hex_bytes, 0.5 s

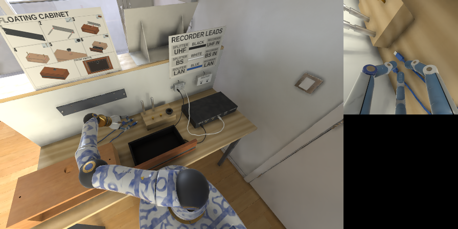R -304 733 567, 47 74 48, -51 67 -53, 21, tips 0 -18 146, 16 9 146, -16 9 147. Base. Camera 1567, 0 75 66, 100 0 0

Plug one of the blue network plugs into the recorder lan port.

7FB82F86F87F82382BD8B800800800800800800800800800800800800
